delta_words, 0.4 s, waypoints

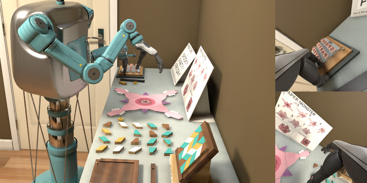R 67 476 1458, 0 100 0, 96 0 -28, 96, tips 15 -12 123, 21 106 124, 4 106 125. L -69 688 2035, 1 100 0, -3 0 -100, 17, tips 15 -24 124, 15 -69 126, 7 -44 74. Base. Camera 733, 1 38 93, 100 -3 0

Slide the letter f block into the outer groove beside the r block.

R right 0t500500500 L up 20 open 1t500500500i500498499m500500500 B500500500
